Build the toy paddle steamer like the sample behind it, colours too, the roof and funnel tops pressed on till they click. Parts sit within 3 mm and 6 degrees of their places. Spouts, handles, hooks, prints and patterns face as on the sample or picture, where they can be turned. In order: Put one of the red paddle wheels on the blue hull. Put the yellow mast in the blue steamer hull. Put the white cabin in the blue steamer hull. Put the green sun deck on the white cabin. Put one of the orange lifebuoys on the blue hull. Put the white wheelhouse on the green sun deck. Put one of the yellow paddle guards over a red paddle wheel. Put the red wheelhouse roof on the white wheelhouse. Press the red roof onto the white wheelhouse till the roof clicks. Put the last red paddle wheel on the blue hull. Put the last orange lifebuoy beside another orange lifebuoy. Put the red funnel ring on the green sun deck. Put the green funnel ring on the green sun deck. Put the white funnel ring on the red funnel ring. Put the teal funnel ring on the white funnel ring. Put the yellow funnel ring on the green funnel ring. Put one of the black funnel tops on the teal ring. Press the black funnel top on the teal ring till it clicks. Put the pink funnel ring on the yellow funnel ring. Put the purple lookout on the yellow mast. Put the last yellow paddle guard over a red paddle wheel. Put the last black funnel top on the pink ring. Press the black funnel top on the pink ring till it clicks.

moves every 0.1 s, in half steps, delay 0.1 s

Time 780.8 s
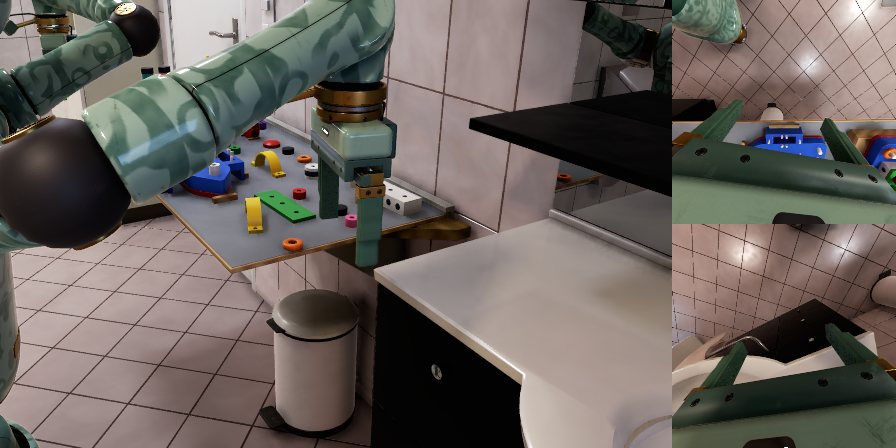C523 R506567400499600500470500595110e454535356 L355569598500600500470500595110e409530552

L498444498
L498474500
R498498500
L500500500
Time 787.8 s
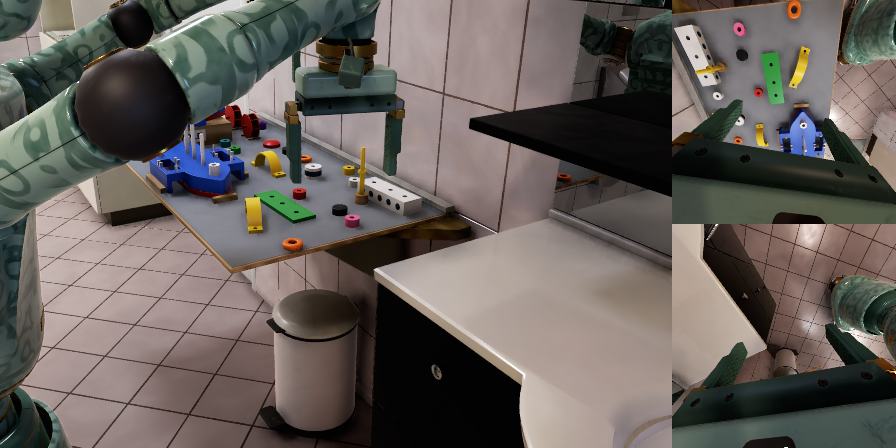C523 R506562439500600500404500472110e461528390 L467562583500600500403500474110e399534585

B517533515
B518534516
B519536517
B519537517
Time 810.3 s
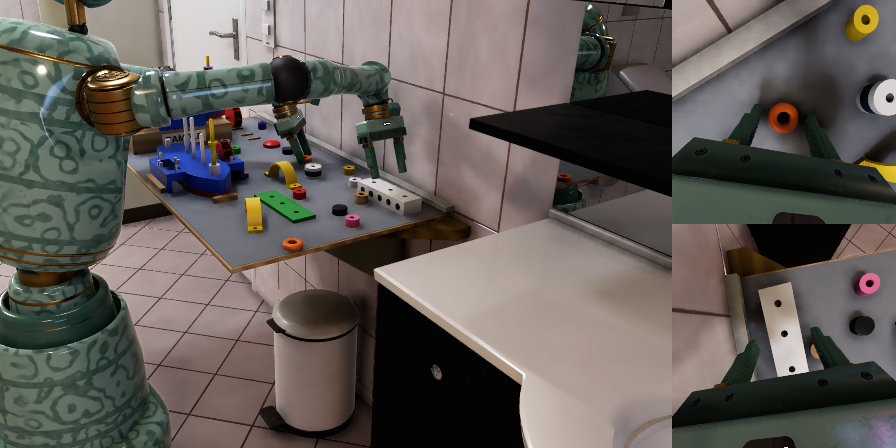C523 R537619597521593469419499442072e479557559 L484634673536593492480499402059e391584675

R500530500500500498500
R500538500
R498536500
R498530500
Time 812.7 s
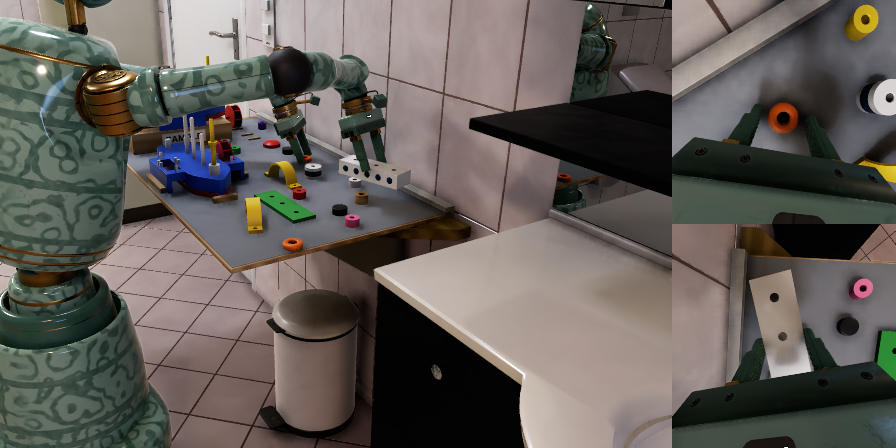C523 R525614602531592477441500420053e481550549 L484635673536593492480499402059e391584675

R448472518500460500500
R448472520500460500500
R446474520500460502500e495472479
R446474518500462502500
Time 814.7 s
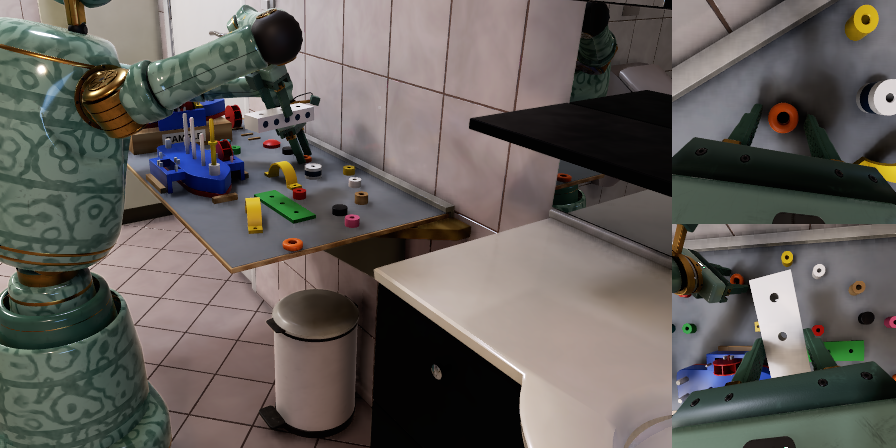C523 R467587622525593528575499434053e477533538 L484635673536593492480499402059e391584675

R444474516500460500500
R444474516500460502500
R442476516500460502500
R442478516500460500500
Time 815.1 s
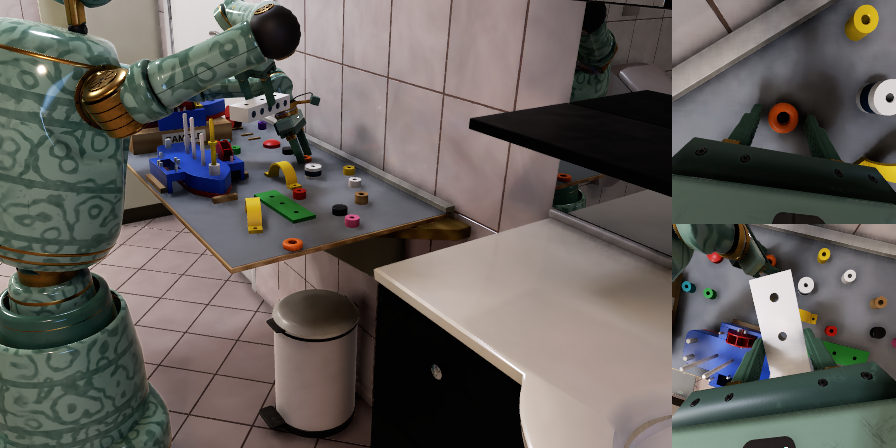C523 R457583626516593533590500456053e476531541 L484634673536593492480499402059e391584675

R441482514500460500500
R441486514500462500500e494490517
R443490514500462500500
R444492516500460500500
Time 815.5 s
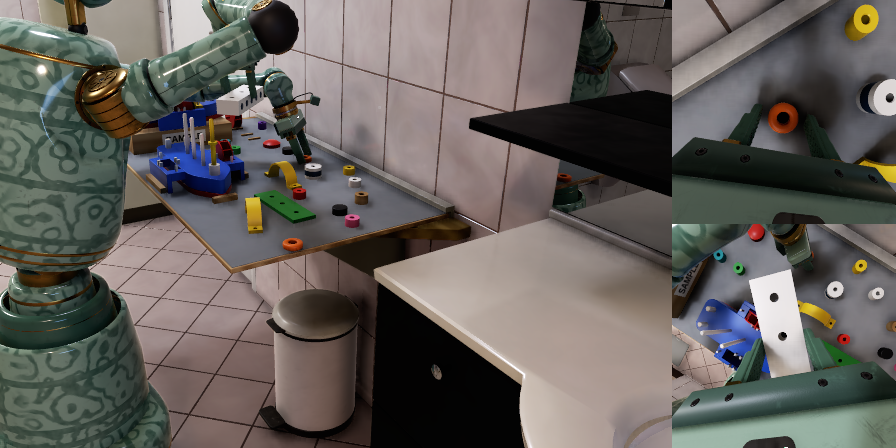C523 R445580629507593537599499483053e474530545 L484635673536593492480499402059e391584675

R441496514500460502500
R443498514500462502500
R441500514500460500500
R441504514500460500500
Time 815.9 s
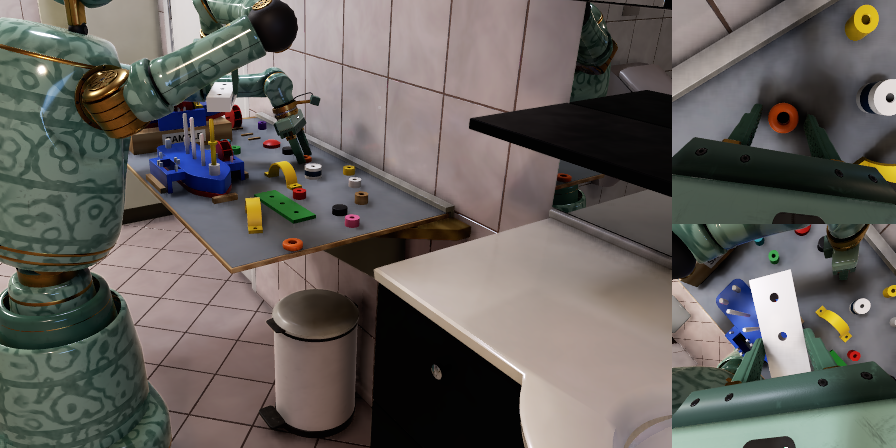C523 R433579632496593537599500512053e474530551 L484634673536593492480499402059e391584675

R443508514502460500500
R443514512500462502500
R445518510500464502500
R451518511500466500500
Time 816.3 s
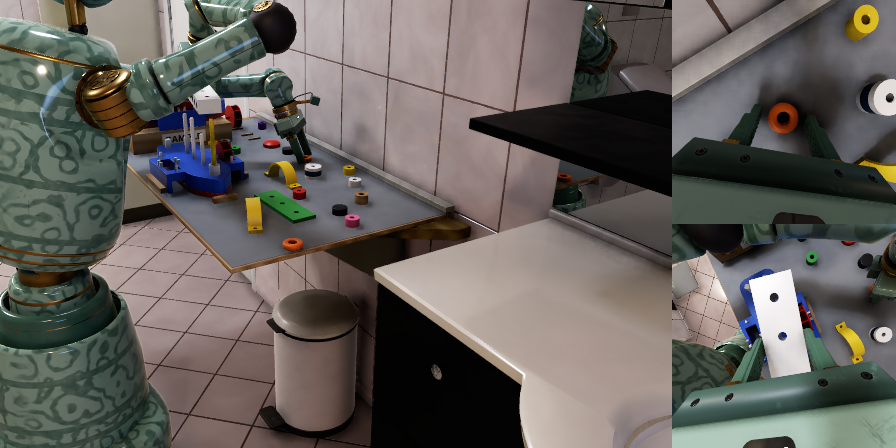C523 R421582635485593534592500539053e473533559 L484634673536593492480499402059e391584675

R463516507500474500500
R475512506500482500500
R486508502
hold
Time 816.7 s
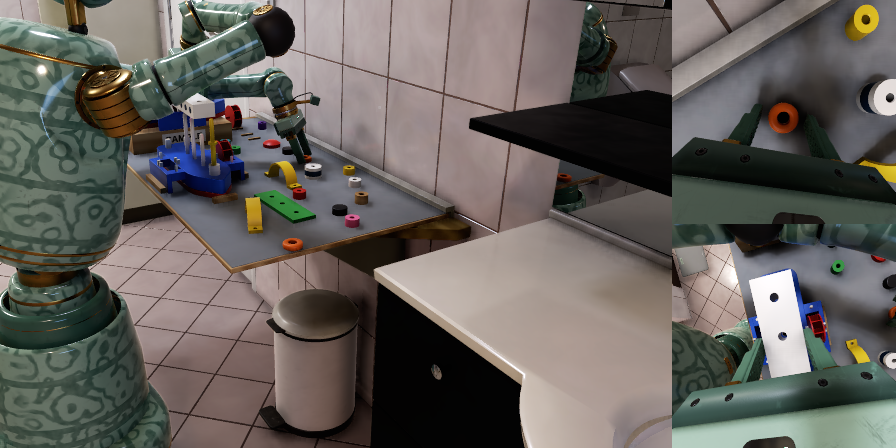C523 R416585637481593531585500552053e472535564 L484634673536593492480499402059e391584675

hold
hold
hold
hold
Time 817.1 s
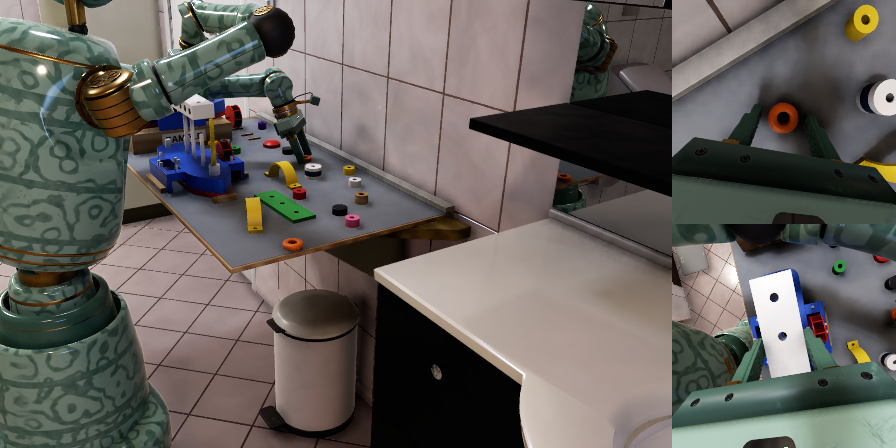C523 R416586637481593531585500552053e472535564 L484634673536593492480499402059e391584675

hold
R500508498
R499516496502498500500
R500520498
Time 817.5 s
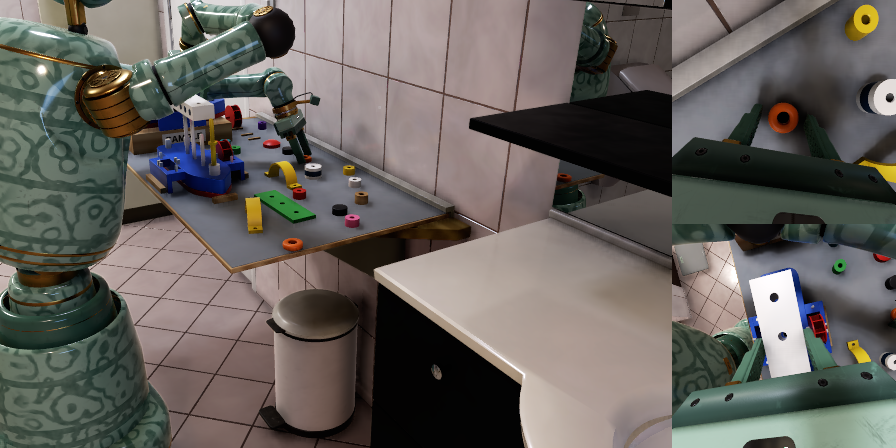C523 R416587636481593532585500552053e472536563 L484634674536593492480499402059e391584675

R500518498500500500500
R500516498
R500518498
R498526500
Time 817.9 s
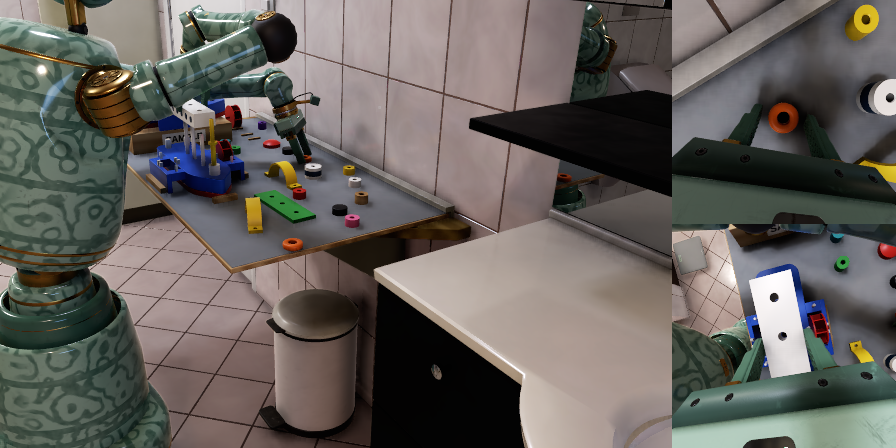C523 R416591636481593532585500552053e473538564 L484634673536593492480499402059e391584675

R498536500
R498548500
R500554498
R500558498
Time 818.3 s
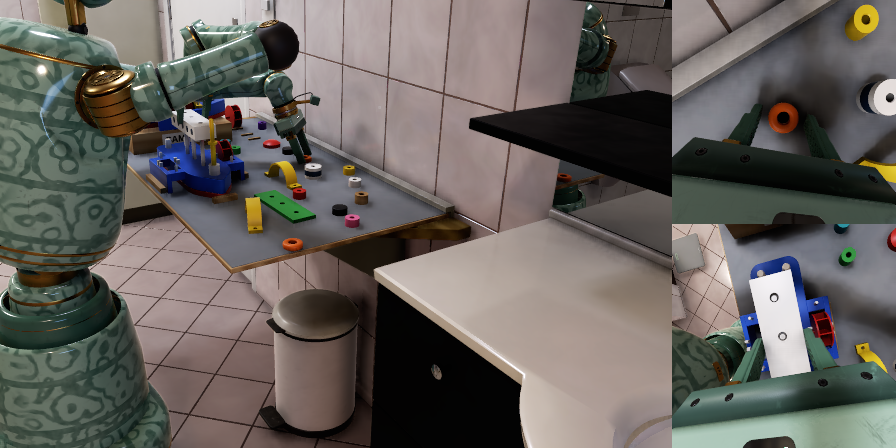C523 R416601636481593532585500552053e474543566 L484634673536593492480499402059e391584675

R500558498e505528507
R498554498e503522508
R498548498
R498536500
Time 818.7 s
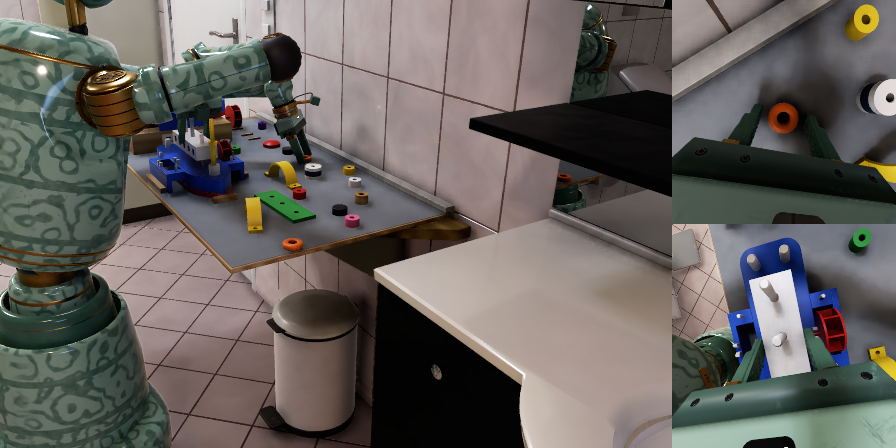C523 R416614636481593531585500552053e475548567 L484634674536593492480499402059e391584675

R500524500
R500512498
hold
hold
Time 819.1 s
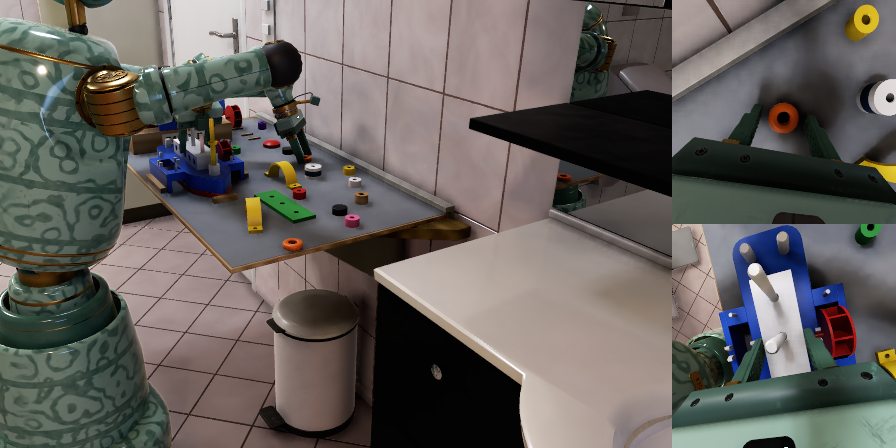C523 R416617636481593532585500552053e475551568 L484634673536593492480499402059e391584675

R498498500
hold
hold
hold
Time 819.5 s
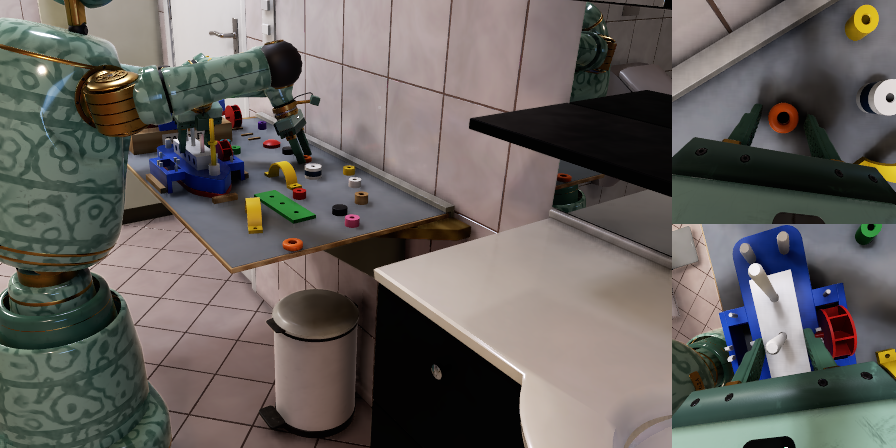C523 R416617636481593532585500552053e475551568 L484635673536593492480499402059e391584675

R500498498500500500523
hold
hold
hold
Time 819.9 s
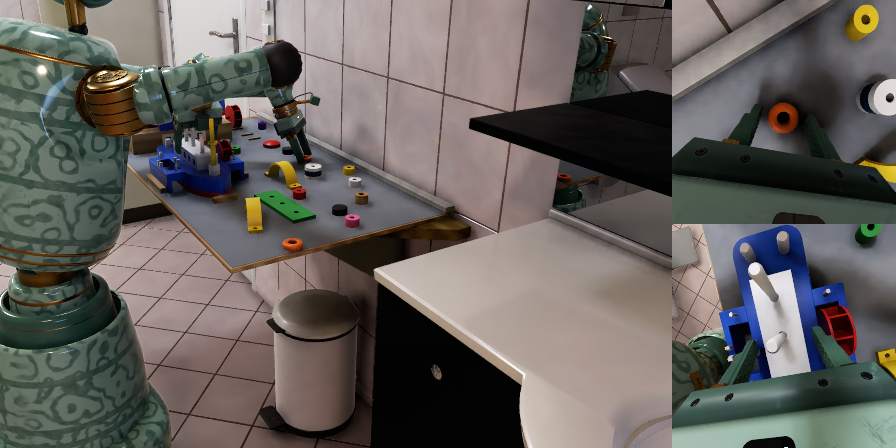C523 R416617636481593532585500552076e475550568 L484634673536593492480499402059e391584675

R500492500
R502474500
R512452498
R529434494495500497500
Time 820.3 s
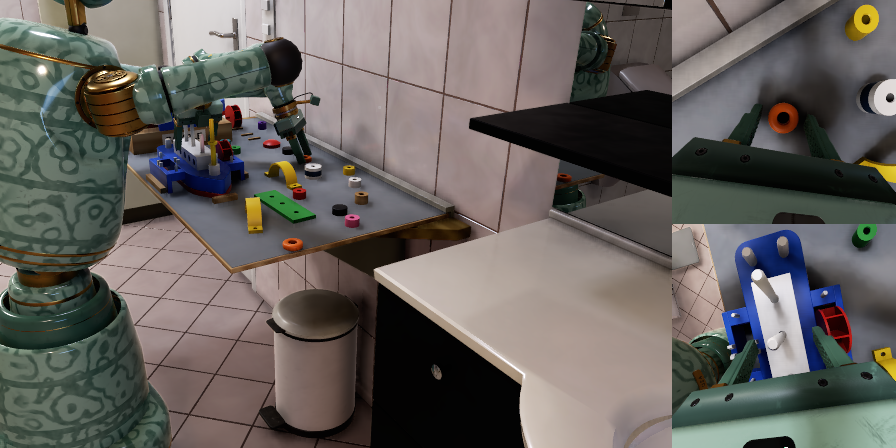C523 R417612636481593532585500552076e475548566 L484635673536593492480499402059e391584675

R553428488493500495500
R574440483491498495500
R588466477489498494500
R595498470489498492500
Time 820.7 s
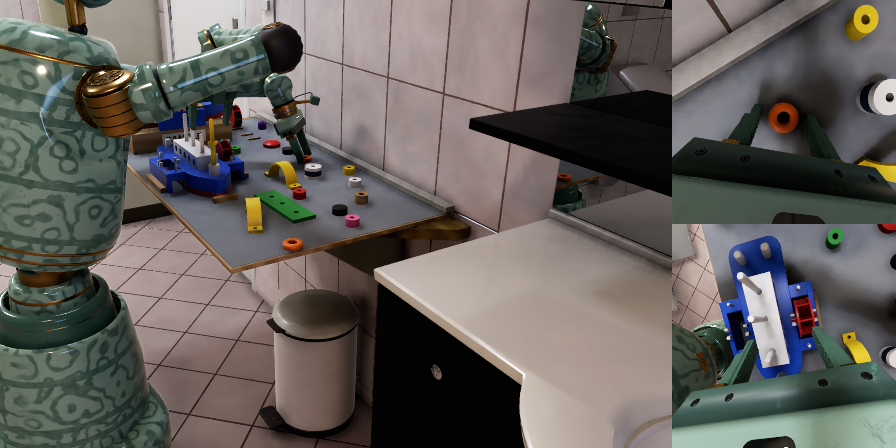C523 R431600633484595526585500553076e477541557 L484634673536593492480499402059e391584675

R594522462487500492500
R590536453487500492500
R585542445487498492500
R580544440487498492500
